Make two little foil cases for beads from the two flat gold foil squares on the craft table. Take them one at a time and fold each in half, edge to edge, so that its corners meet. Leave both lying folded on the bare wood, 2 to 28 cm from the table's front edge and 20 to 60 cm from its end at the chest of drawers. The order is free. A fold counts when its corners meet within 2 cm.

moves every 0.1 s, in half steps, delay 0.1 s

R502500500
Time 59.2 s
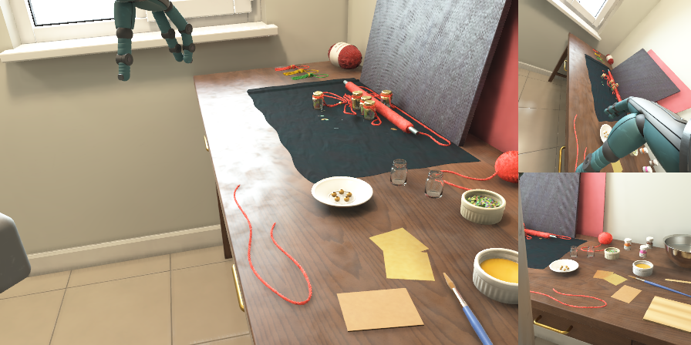C527 R466530392500600500557500582081t513490603i518589604m503590605e391452332

R517508495500506500500t500506501i500494501m500494500
R540520487500516500500t500511501i500489501m500488500
R572534480500526500500t500511501i500487501m500488500
R595544472500534500500t500512500i500489500m500488500
R608552468500540500500t500511500i500489500m500488500
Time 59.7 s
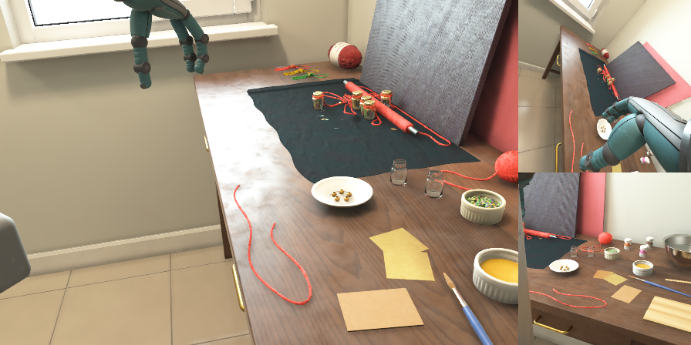C527 R475534389500600500566500575061t513502605i518575606m503576605e397452337

R612556465500542500500t500504500i500499500m500499500
R614558463500544498500t501514499i500492499m500495499
R614558463500544498500t500503500i500497500m500497500
R614560463500544498500t500509499i500493499m500495499
R614562465500544498500t500497500i500501500m500498500
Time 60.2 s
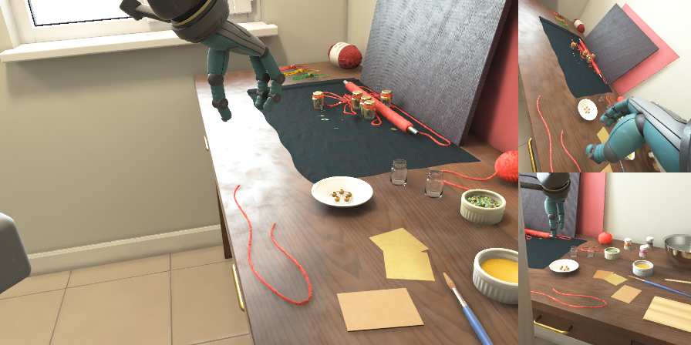C527 R498546382499600500585500552041t513514604i518566605m503568605e414455351

R612564465500544498500t500497500
R610564466500544498500
R608566466500544498500
R606570468500544498500
R604574469500544498500
